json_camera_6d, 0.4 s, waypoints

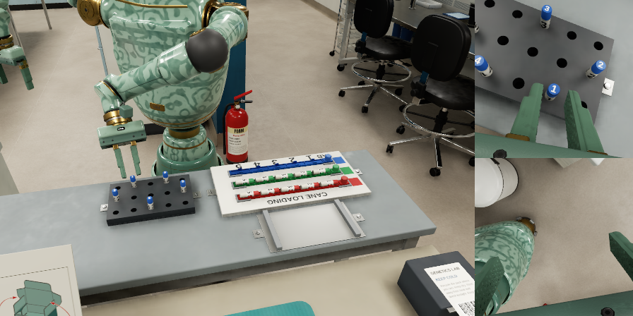R -734 -251 1214, 0 82 57, -92 -23 32, 110. L -266 35 910, 24 97 -7, -93 21 -29, 24. Base. Camera 1457, 0 -82 -57
{"right": {"position": [-0.734, -0.251, 1.214], "rotation": [-0.397, 0.527, -0.752, -0.918, -0.230, 0.323], "gripper": 0.110}, "left": {"position": [-0.266, 0.035, 0.910], "rotation": [0.270, -0.139, -0.953, -0.932, 0.211, -0.295], "gripper": 0.024}, "base": [0.000, 0.000, 0.000]}

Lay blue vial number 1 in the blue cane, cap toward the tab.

{"right": {"position": [-0.734, -0.251, 1.214], "rotation": [-0.397, 0.526, -0.752, -0.918, -0.230, 0.323], "gripper": 0.110}, "left": {"position": [-0.265, 0.044, 0.917], "rotation": [0.271, -0.137, -0.953, -0.932, 0.210, -0.295], "gripper": 0.024}, "base": [0.000, 0.000, 0.000]}
